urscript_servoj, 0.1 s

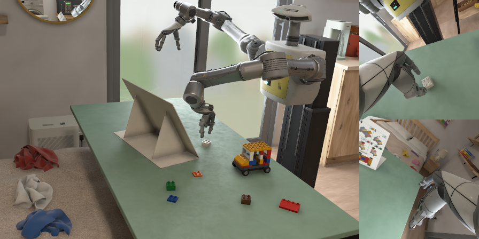R joints 62 105 -44 103 -82 68 -159, 510 -443 329, 0 0 -100, 100 0 0, 104, tips 9 -10 133, 25 112 135, 6 113 135, -11 113 131. L joints 92 49 -98 90 141 -74 -104, 550 157 64, 0 0 -100, 83 55 0, 26, tips 14 -21 134, 16 -80 136, 7 -47 80, -11 -44 72. Torso joints 639. Base. Camera 1351 1678 749, -38 -86 -34, -92 38 6
servoj([1.0867, 1.8363, -0.7735, 1.8011, -1.4313, 1.1941, -2.7768]) # right
rq_move(0) # right
set_thumb([0.009, -0.010, 0.133]) # right
set_index([0.025, 0.112, 0.135]) # right
set_middle([0.006, 0.113, 0.135]) # right
set_ring([-0.011, 0.113, 0.131]) # right
servoj([1.6070, 0.8586, -1.7186, 1.5699, 2.4644, -1.2950, -1.8207]) # left
rq_move(191) # left
set_thumb([0.014, -0.021, 0.134]) # left
set_index([0.016, -0.080, 0.136]) # left
set_middle([0.007, -0.047, 0.080]) # left
set_ring([-0.011, -0.044, 0.072]) # left
set_torso([0.639])
set_base([0.000, 0.000, 0.0000])

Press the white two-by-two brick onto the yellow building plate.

servoj([1.0855, 1.8358, -0.7744, 1.8015, -1.4326, 1.1922, -2.7765]) # right
set_middle([0.007, 0.113, 0.135]) # right
servoj([1.5694, 0.8363, -1.7390, 1.5671, 2.4426, -1.2503, -1.8377]) # left
set_thumb([0.013, -0.021, 0.134]) # left
set_index([0.016, -0.080, 0.135]) # left
set_middle([0.007, -0.047, 0.079]) # left
set_ring([-0.011, -0.043, 0.072]) # left
set_torso([0.640])
set_base([0.000, 0.000, -0.0001])
